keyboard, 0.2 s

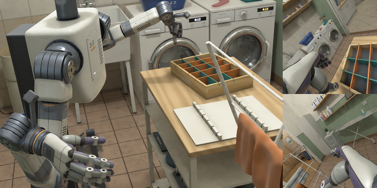R -123 502 736, 94 27 20, 22 -4 -97, 96, tips 15 -12 123, 21 106 124, 4 106 125, -13 107 122, -28 104 102. L 134 646 1931, 6 99 13, -36 14 -92, 60, tips 14 -9 124, 21 -84 125, 4 -84 125, -12 -84 121, -28 -87 109. Base. Camera 851, -3 44 90, 100 8 0

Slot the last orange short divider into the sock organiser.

esc
